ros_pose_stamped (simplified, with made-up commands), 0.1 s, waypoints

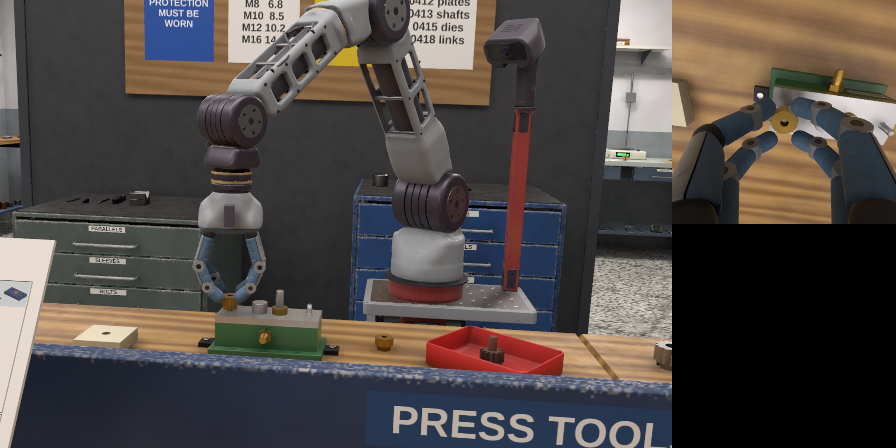R 770 -316 89, 1 0 -100, -17 99 0, 13, tips 18 -15 146, 18 14 146, -18 15 146, -18 -15 146. Camera 1750 -81 363, -98 -8 -17, -9 100 3
pose: {position: {x: 0.7704, y: -0.3163, z: 0.0890}, orientation: {x: -0.086, y: 0.996, z: -0.002, w: 0.003}}
gripper: {position: 0.0131}
thumb: {thumb_x: 0.0184, thumb_y: -0.0147, thumb_z: 0.1463}
index: {index_x: 0.0184, index_y: 0.0145, index_z: 0.1464}
middle: {middle_x: -0.0184, middle_y: 0.0148, middle_z: 0.1463}
ring: {ring_x: -0.0184, ring_y: -0.0148, ring_z: 0.1463}

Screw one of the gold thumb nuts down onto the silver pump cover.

pose: {position: {x: 0.7704, y: -0.3163, z: 0.0850}, orientation: {x: -0.334, y: 0.942, z: -0.001, w: 0.001}}
gripper: {position: 0.0138}
thumb: {thumb_x: 0.0184, thumb_y: -0.0151, thumb_z: 0.1463}
index: {index_x: 0.0184, index_y: 0.0144, index_z: 0.1464}
middle: {middle_x: -0.0184, middle_y: 0.0156, middle_z: 0.1464}
ring: {ring_x: -0.0184, ring_y: -0.0147, ring_z: 0.1463}
